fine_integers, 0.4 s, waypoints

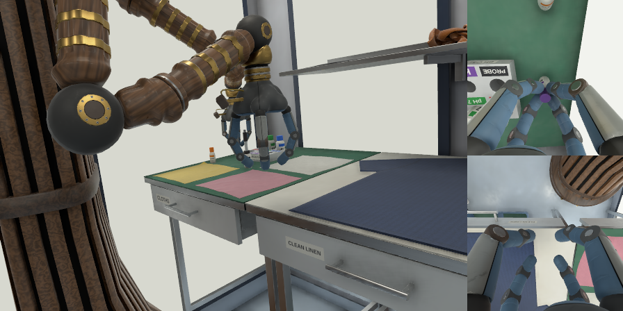R 379 -220 929, 0 0 -100, 41 91 0, 55, tips 0 -37 179, 37 0 179, 0 37 179, -37 0 179. L 573 553 864, -2 5 -100, -91 41 4, 14, tips 0 16 179, 16 0 179, 0 -18 178, -17 0 179. Base. Camera 70 -956 1083, 30 94 -17, 94 -32 -11
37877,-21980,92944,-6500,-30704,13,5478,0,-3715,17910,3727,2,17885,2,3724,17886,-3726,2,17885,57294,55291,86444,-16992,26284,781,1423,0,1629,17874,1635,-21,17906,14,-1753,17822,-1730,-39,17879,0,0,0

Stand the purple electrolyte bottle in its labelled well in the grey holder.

37874,-21989,92942,-6501,-30703,-2,5448,0,-3655,17840,3689,2,17937,2,3684,17938,-3688,2,17937,57550,54678,90373,-16988,26283,781,35,0,866,17471,336,-20,17198,14,-704,17249,-562,-31,17261,-8,-17,1
